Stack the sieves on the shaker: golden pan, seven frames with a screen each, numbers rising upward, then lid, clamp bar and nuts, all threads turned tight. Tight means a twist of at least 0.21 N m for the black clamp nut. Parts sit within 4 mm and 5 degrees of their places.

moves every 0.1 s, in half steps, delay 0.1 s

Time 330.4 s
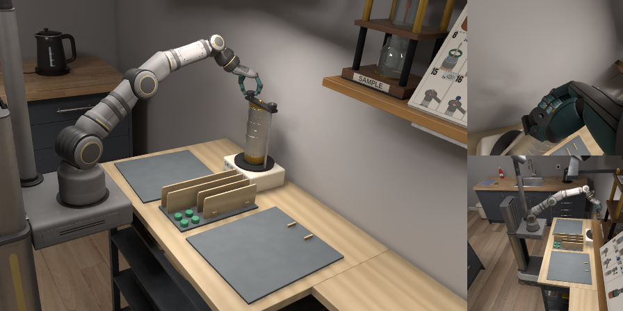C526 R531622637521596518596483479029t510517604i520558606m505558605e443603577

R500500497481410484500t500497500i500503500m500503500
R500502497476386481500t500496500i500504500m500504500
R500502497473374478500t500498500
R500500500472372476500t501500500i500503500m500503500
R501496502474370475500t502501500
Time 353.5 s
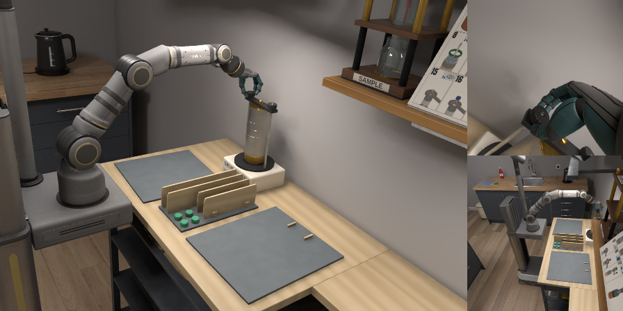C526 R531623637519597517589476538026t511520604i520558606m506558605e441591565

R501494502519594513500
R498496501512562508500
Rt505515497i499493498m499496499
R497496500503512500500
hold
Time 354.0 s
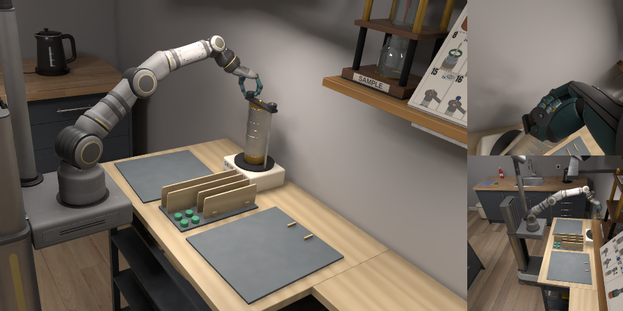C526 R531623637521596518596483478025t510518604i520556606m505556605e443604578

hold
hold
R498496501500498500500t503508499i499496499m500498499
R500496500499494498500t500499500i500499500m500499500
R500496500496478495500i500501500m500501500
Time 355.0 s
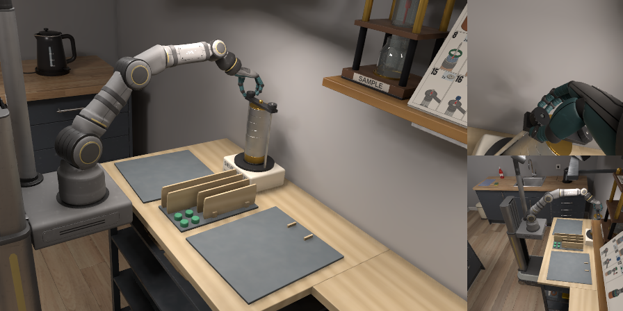C526 R531623637520596517594476523033t511515605i520560606m505560605e439594570

R500496500472368474500t502499500m501503500
R503494500474370475500t501501500
R504492499479386478500
R505494496484408484500
R503496495492442491500
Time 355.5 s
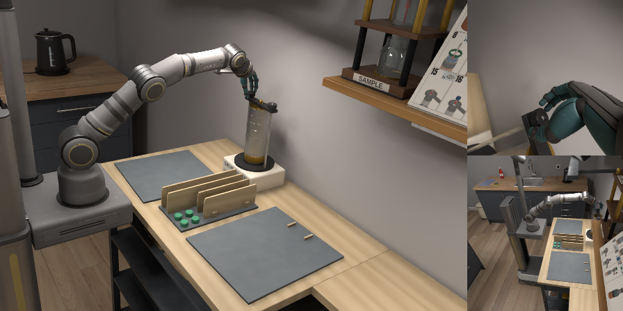C526 R530623638521596516536477590038t512514605i520565605m506564605e452597558

R502500493
hold
hold
hold
hold
R500500500500502500500t500506500i499495500m500495500
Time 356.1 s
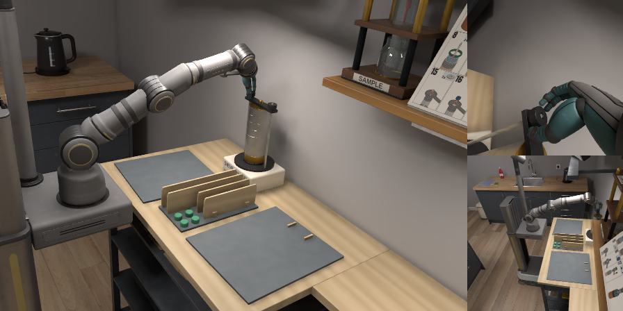C526 R531623637521596518518478596038t512514605i520565605m506564605e458605560

R500500500500504500500
R500500500501506502500m500495500
R500498500503510503500t501500500i500496500m500495500
R500498500505528506500i500496500m500495500
R500498500511550509500i500496500m499500500
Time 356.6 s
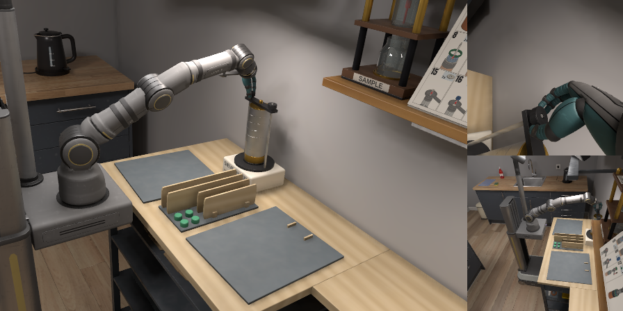C526 R531623637521596518522478595029t512517605i520559605m506558606e457604559

R499500498516578513500i500496500m500501499
R500500497523600518500t501505499i501500500m500497499
R502500496525614521500t500510498i500499499m500493498
R502498496528620521500t501514497i499496499m500491498
R502494496528622521500t501514497i499494498m500491497e449506570
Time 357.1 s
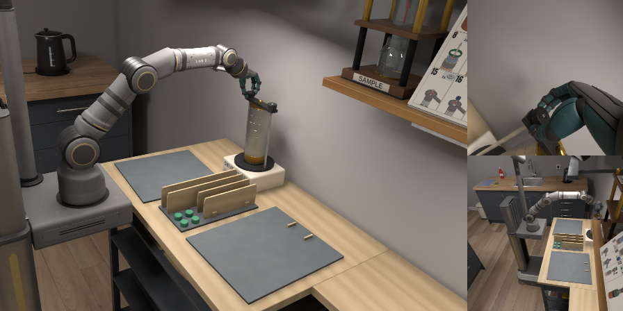C526 R531623638520597517575474561027t512518604i521557605m506558605e446592560

R502492496527622519500
R503492497524612516500m499490497
R500494497519596513500m499491497
R499494498514562507500
R497496497508532504500
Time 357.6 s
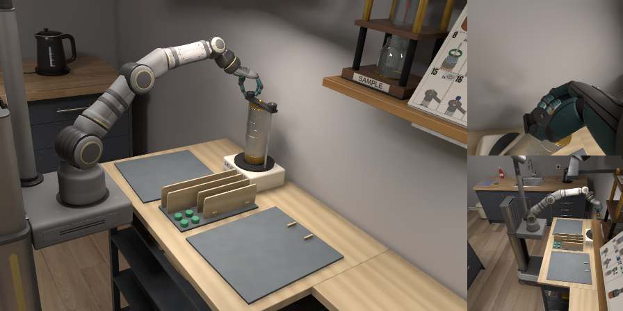C526 R531623637520596518597482485026t512518604i521556605m505556605e441599575

R497496497
hold
hold
R499496498498498501500t502510498i499496499m500495498
R499496498497494500500t501503500i500499500m500498500
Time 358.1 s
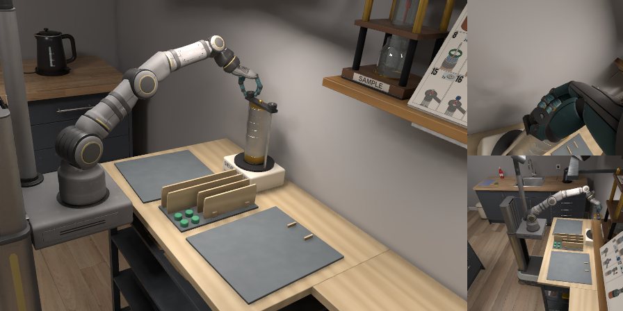C526 R531623637521596518596483476026t512518604i521556605m505556605e443604578

R499496498495478497500t500499500i500501500m500501500
R499496498491456492500t500499500i500501500
R499498498484424487500t500498500i500502500m500502500
R499502498477396482500t500498500i500502500m500502500
R499502498475378479500t500496500i500504500m500504500
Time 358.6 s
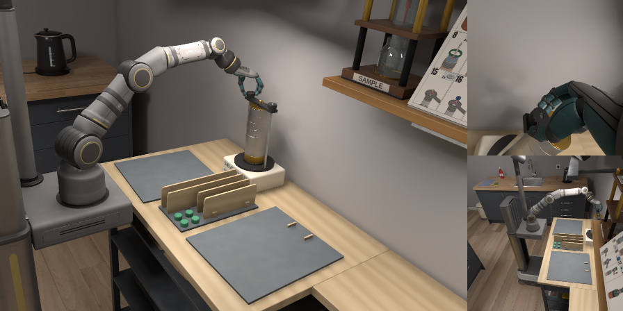C526 R531623637520596517597478506030t512516605i521559605m505559606e440597573

R499502498472370476500m500503500
R500498500474368475500t500499500m500503500
R503494500474370475500i500502500m500502500
R504492499479386478500t501501500
R505494496486408483500t501501500i499501500
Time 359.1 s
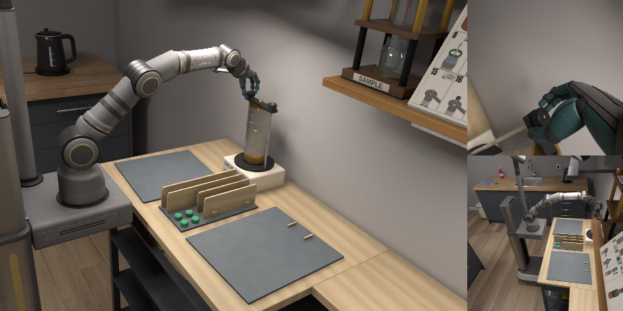C526 R530623638521597515549476584037t512513605i521563605m505563606e449594558

R505498493492442491500i499501500
hold
hold
hold
hold
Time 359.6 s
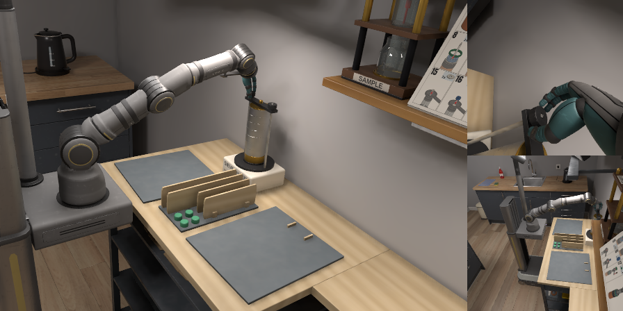C526 R531623637521596518518478596037t513514605i520564605m505564606e458605560

hold
R499498498500502500500t500505500i500496500m500494500
R499498498501504502500
R500498500501506502500t500505500i500496501m500494500
R500498500503510503500t500499500i500496501m500494500
R500498500507528505500t500499500i500495500m500499499
R500498500511550509500i500493499
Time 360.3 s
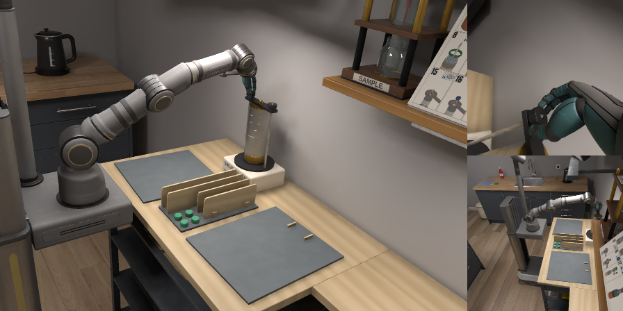C526 R531623637521596518521478595029t512517605i520559606m505557606e457604559

R500500497517578514500i500493500
R500500497521600519500t501505499i500498499m500497499
R502500496524614519500t501510498i499497499m500494499
R502498496527620519500t502514497i499495498m500491498
R502496496527622519500t502514497i499493498m500490497
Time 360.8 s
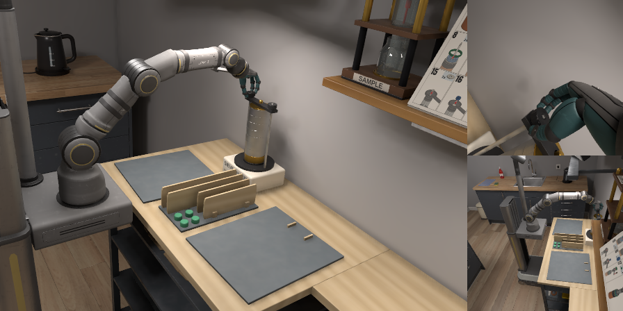C526 R530623638520597517569474568027t512517604i520555606m505558605e446592559

R502494496527622519500t501512498
R502494496524612516500
R500494497520596514500
R497494497514562507500t501513497
R496496498508532504500
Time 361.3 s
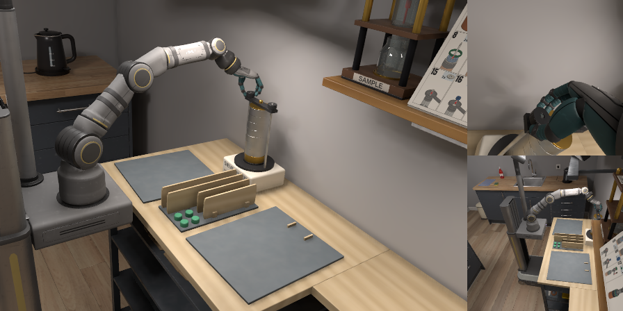C526 R531623637520596518598481491026t512517604i521555605m506556605e441599575

hold
hold
hold
hold
R497496497500498500500t501507499i499497499m500496499
R497496497497492500500t500499500i500499500m500499500
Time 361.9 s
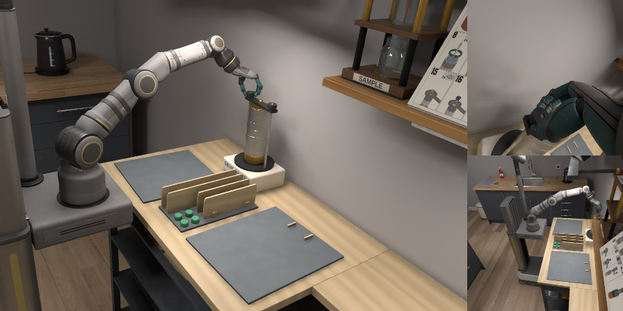C526 R531623637521596518596483476025t512518604i521555605m506556605e443604578

R499496498495476497500i500501500m500501500
R499496498491456492500t500498500i500501500m500501500
R499498498484424487500t500498500i500502500m500502500
R499500498477396482500t500497500i500503500m500503500
R499502498472376479500t500496500i499508500m500506500
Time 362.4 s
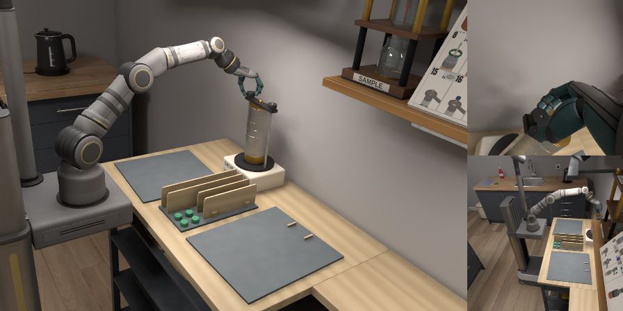C526 R531623637521596517598479498030t512515604i521557606m506559606e439597574

R498500501472368476500t500498500
R498498501474366475500t501501500i499504499
R501494502474368475500
R504492499479386478500
R505492496486408483500
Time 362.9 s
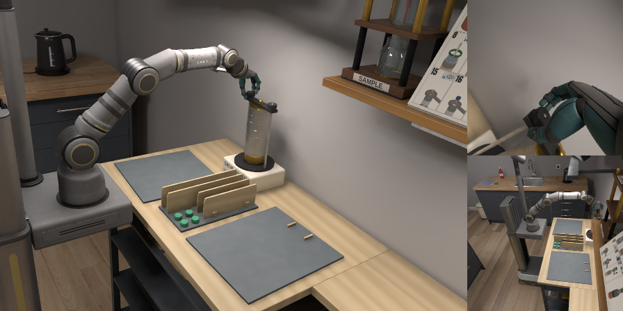C526 R530624638520597515557475579038t512514604i520564605m506565606e449594558

R503496495492442491500
R500500494496470495500
hold
R500500497
hold
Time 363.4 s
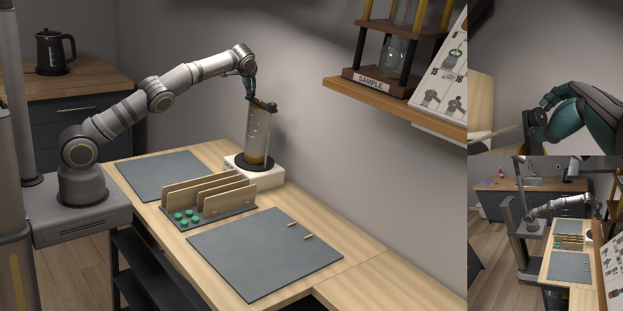C526 R531623638521596517517479596038t513514604i520564605m506565606e458606560

hold
hold
R500498500501502502500t500506500i500496500m500494499
R500498500501504502500
R500498500501506502500m500494500
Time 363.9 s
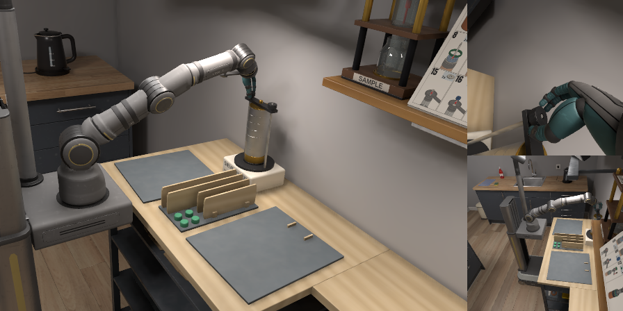C526 R531623637521596518518479596033t513517605i520563605m506562605e458606561

R500498500501510502500t500499500i500497501m500495500
R500500500507528505500t500499500i500497501m500495500
R500500500511550509500i500496500m500500499
R499500498517580514500i500494500m500501500
R500500497521602519500i500494500
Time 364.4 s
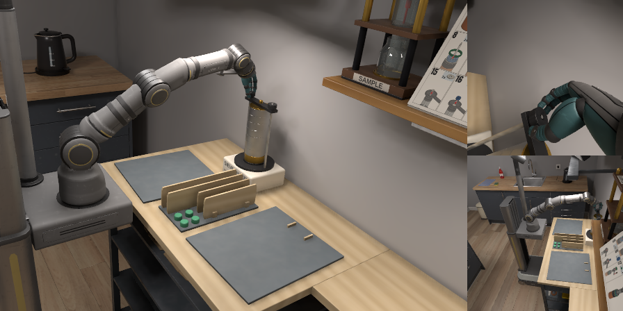C526 R531623638520596517536476590030t512515605i520557605m506558605e455600558

R500500497525616521500t500503500i500499500m500499500
R502498496528622521500t501508499i499498499m500496499
R503494495528624518500t501513498i499496498m499493498
R503492495528622518500t501514497i499493498m499492497
R503490495524612516500t501512497
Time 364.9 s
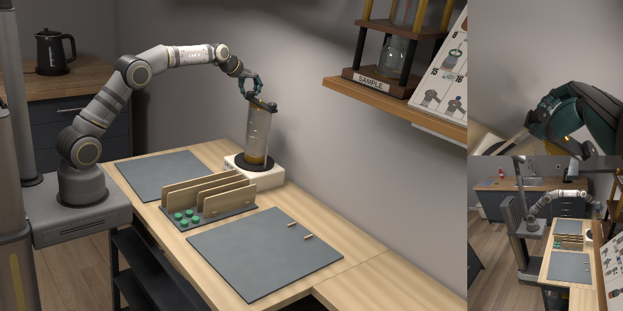C526 R531624638519597518593476529026t513519605i520556605m505558606e441592566

R502490496520596514500t500512497
R499492496512564508500
Rm500494498
hold
hold
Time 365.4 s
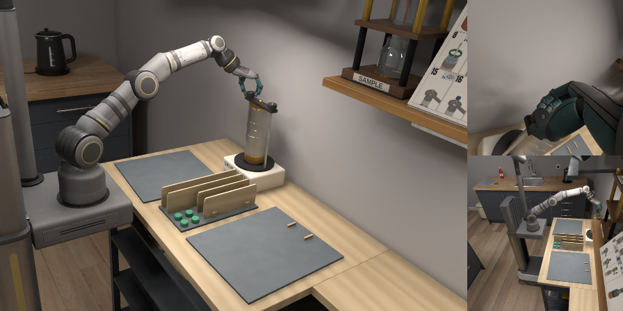C526 R531623638521596517596483476025t513519604i520555605m505557605e443605578

hold
R498494494500498500500t500509498i499495498m500495498
R498494494500492500500t500503500i500498500m500498500
R499494496496478495500t500499500i500501500m500501500
R499496496491456492500t500499500i500501500m500501500
R499498496484424487500t499499500i500502500m500502500
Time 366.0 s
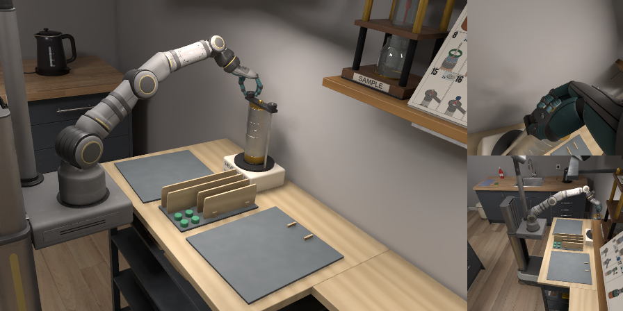C526 R531623638521596517596483479027t514518605i521556606m505558606e442603578

R499502498477394482500t499498500i500502500m500503500
R497502500473374478500t499496500i500506500m500505500
R498502501472366476500i499506500
R497498503472364474500
R500494503474366475500t500501500
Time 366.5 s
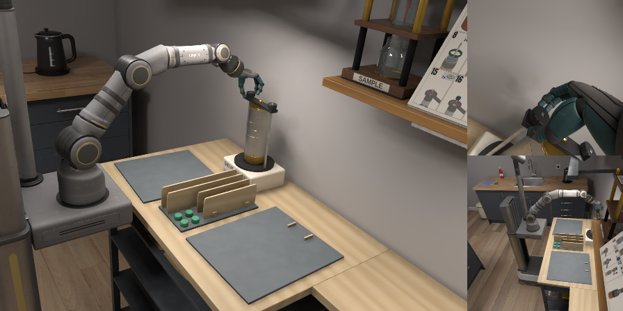C526 R531624637520597516584475548037t513513605i521562606m505563605e442591564

R500490500479382478500
R502492499485404482500
R500496497492440488500
R500500497498470494500
hold
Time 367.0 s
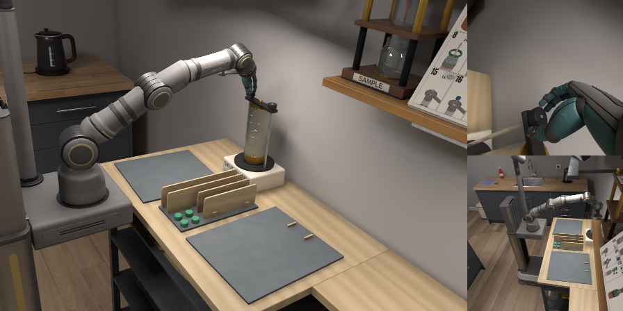C526 R531623638521596517522479595037t513514605i520564606m505564605e457604560

hold
hold
hold
Rt499506500i500494500m500495500
R502498499500504500500
R502498499501506502500t500506500i500493500m500495500
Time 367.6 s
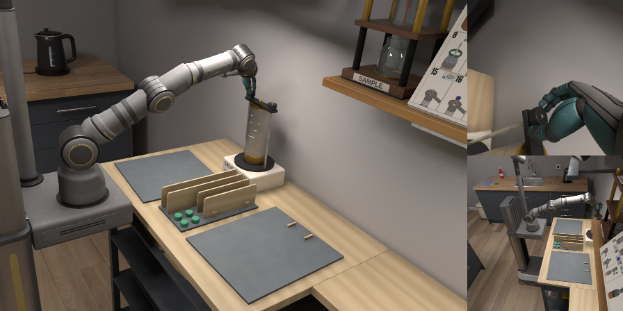C526 R531623637521596518517478596032t513516605i520561606m505561606e458606560

R500498500503512503500t500500499i500493500m500494500
R500498500507528505500i500498500m500495500
R500498500511550509500t500502499i500497499m500499499
R499500498517578514500t501509499i499496499m500499499
R499500498521602519500t502515498i499494498m500496498
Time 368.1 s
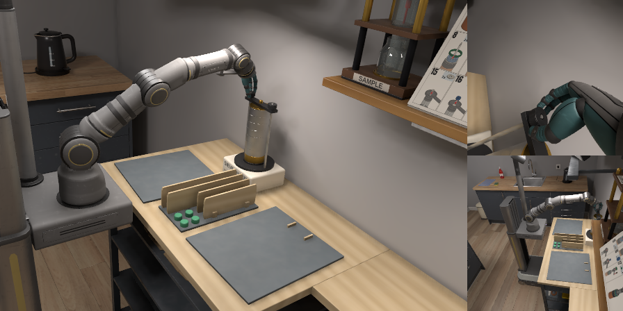C526 R531623638521596517537476590028t512516604i520556606m505557606e455600558

R500500497525616521500t502517497i499492498m500493498
R502498496528622521500t503516497e430478557
R503496497530624520500t504514497m500492497
R502496499527622519500
R503494500524612516500i498491497
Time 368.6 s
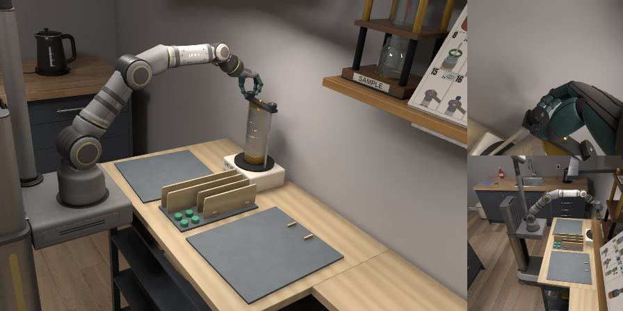C526 R531623637519597518593476529025t511519604i521556606m506558605e441592565

R500494500519596513500
R498496501514564507500
R497496500t504516496i498493498m499495498
hold
hold
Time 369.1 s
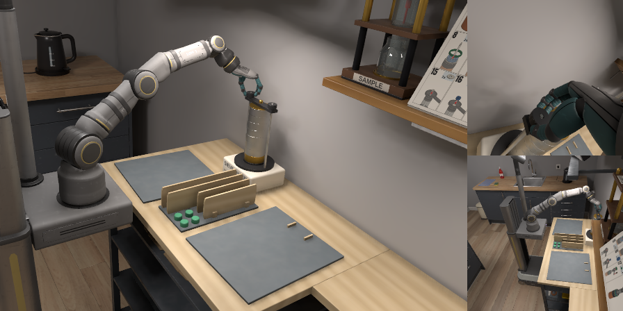C526 R531623637521596518596483476025t511518604i520555605m505556605e443604578

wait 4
R499494498
hold
hold
hold
R499494498500498500500t502507499i499496499m500497499
R499494498499494498500t499500500i500499500m500499500
R499496498495478497500t500499500i500501500m500501500
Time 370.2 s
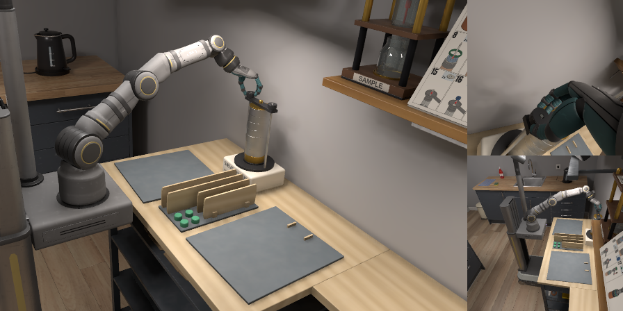C526 R531623637521596517596483476026t512518604i520556606m504557605e443605578

R499496498491458492500t500499500i500502500m500502500
R499500498484424487500t500498500i500502500m500502500
R500502497477396482500t500497500i500503500m500502500
R499502496473376478500t500496500i500506500m500504500
R499500498472368476500t501498500m501504500
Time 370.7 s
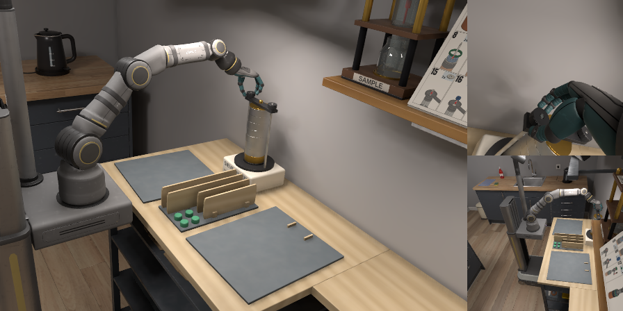C526 R531623638520596517595476523033t512515605i520560606m504560605e439594570

R500498500472366476500t501500500
R501494502474368475500
R504494499479384478500
R505494496486408483500
R505498493492442491500
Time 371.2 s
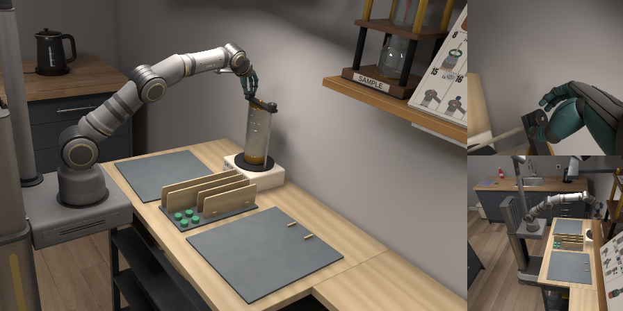C526 R530622638521596516535477591038t513514605i520564606m505564605e452597558

hold
hold
hold
hold
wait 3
R502502499
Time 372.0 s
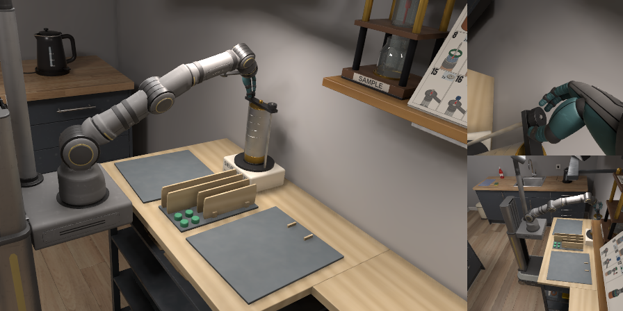C526 R531622638521596518517478596037t513514605i520564606m505564605e458606561

hold
hold
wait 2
R500500497500502500500t500506500i500493499m500495500
R500500497500504500500
R500500497501506502500t500506500i500494500m500495500
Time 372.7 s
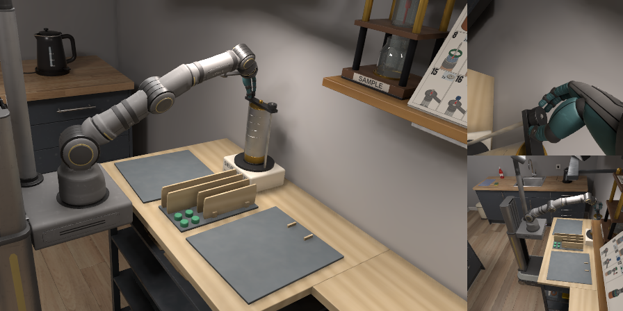C526 R531623637521596518518478596032t513516605i520561605m505562605e458606561

R500498500501510502500t500499500i500495500m500495500
R500498500507528505500i500501500m500495500
R500500500511550509500t500504499i499498499m500499499
R499500498517578514500t501511498i499497499m500499499
R499500498521602519500t502516497i499494499m500497499
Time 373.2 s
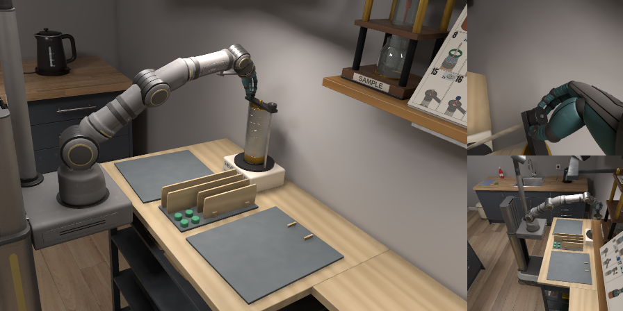C526 R531623638521596517537476590028t512517605i520558605m505557605e455600557

R499500498525616521500t503516497i499493499m500495499
R502498499528622521500t504514497m500494498
R502496499530624520500i499492498
R503496500528622518500
R501494502524612516500i499491497
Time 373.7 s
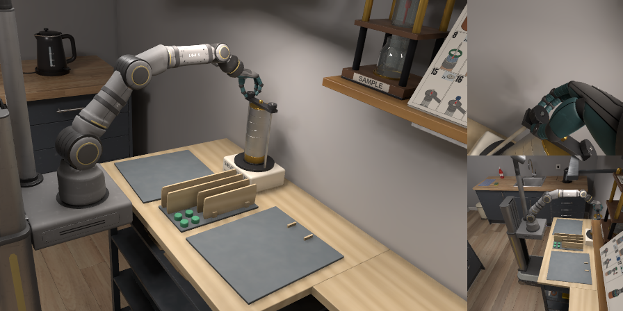C526 R531624637519597518593476529026t511520604i520558606m506558605e441592565

R501494502519596513500
R498496501512564508500
Rt505515497i499494499m500497499
hold
hold
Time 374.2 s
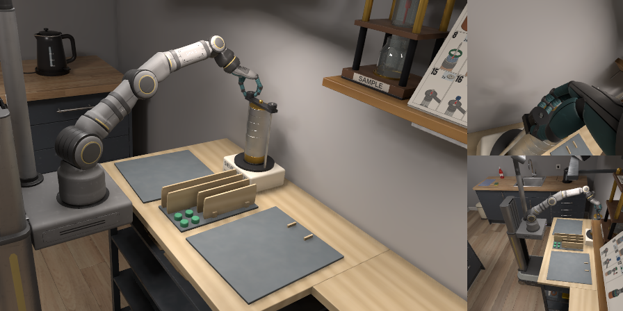C526 R531623637521596517596484476026t511518604i520557605m505556604e443604578

hold
R500496500500498500500t504511498i499494499
R501496502499494498500t501504500i500498500m500499500
R501496502496478495500t500499500i500501500m500501500
R500498500491456492500t500499500i500502500
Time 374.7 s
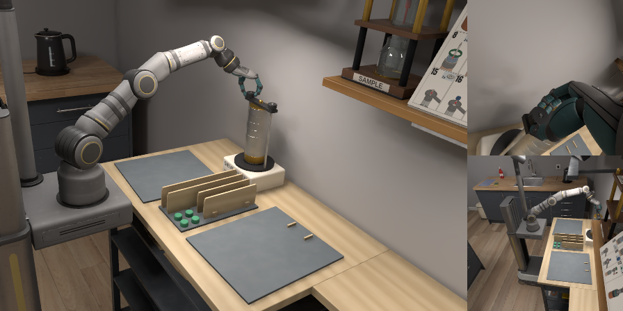C526 R531623637521596517596483477027t511517605i520557606m506557605e443604578

R500500500484424487500t500499500i500502500m500502500
R499502498477396482500t500499500i500503500m500503500
R499502498473376478500t500496500i500505500m500505500
R499500498472368476500t501497499
R500496500472366476500t501499500
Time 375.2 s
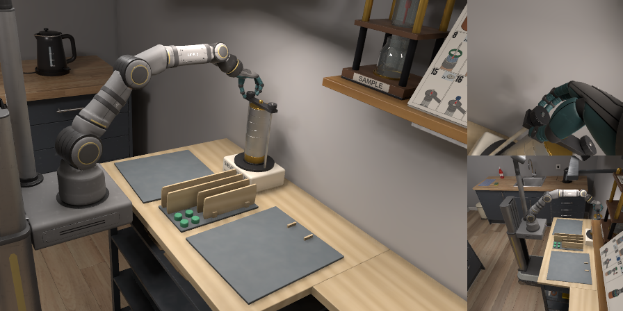C526 R531624637520597517588475541035t511514605i520562606m506562605e440592567

R501492502474368475500t501501500m500502501
R504492499479384478500
R505494496486408483500t501501500m500501500
R503498495492442491500
hold
